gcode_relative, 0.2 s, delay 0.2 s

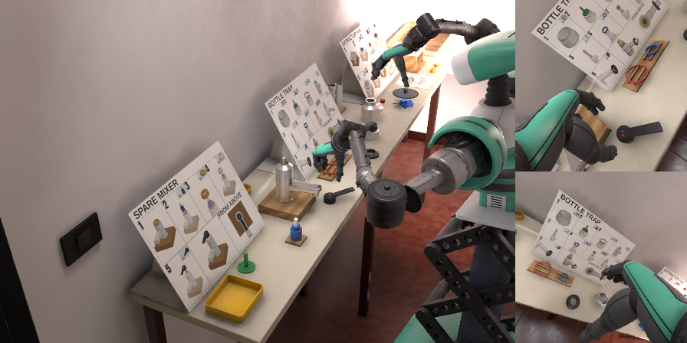R 423 -84 324, 0 0 -100, 100 0 0, 96, tips 15 -12 123, 21 106 124, 4 106 125, -13 107 122, -28 104 102. L 453 227 110, 0 0 -100, -96 27 0, 63, tips 15 -8 124, 24 -85 125, 6 -86 125, -10 -41 63, -22 -40 57. Camera -382 1601 1071, 55 -66 -51, -78 -62 -3

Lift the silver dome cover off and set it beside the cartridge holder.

T2 G91 G1 X21.6 Y22.0 Z31.7 A-0.1 B0.3 C-0.9 S64.2
T2 M100 (ring) 0.0 0.0 1.6
